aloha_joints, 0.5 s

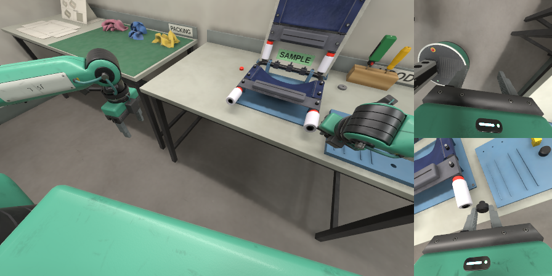R joints 91 60 -92 131 -129 87 100, 552 -281 902, 60 -18 -78, -42 -90 -12, 28. L joints 113 77 -110 128 -84 89 -41, 430 368 894, 0 0 -100, 100 -1 0, 72. Torso joints 509. Base. Head 15 51. Camera 127 20 1295, 61 16 -78, 26 -97 0
[1.977, 1.345, -1.915, 2.226, -1.473, 1.561, -0.715, 0.65, 1.593, 1.055, -1.611, 2.295, -2.259, 1.525, 1.747, 0.25, 0.509, 0.000, 0.000, 0.000, 0.262, 0.885]

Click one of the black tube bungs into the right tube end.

[1.984, 1.346, -1.911, 2.226, -1.466, 1.568, -0.715, 0.65, 1.552, 0.893, -1.776, 2.355, -2.670, 1.628, 1.788, 0.00, 0.506, 0.000, 0.000, 0.000, 0.262, 0.885]
